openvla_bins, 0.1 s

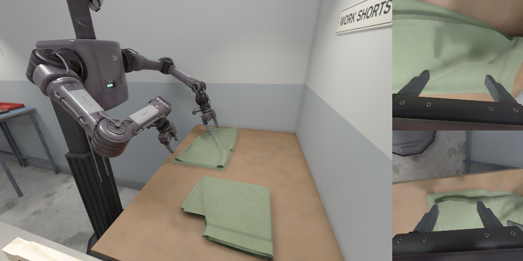R -117 76 968, 29 70 65, 20 -71 67, 75. L 114 -6 1167, 37 90 22, 46 -38 80, 110. Base. Camera 538, -4 -91 -40

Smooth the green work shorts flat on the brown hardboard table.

128 128 128 128 128 128 173 135 129 128 129 123 127 255 128 128 128
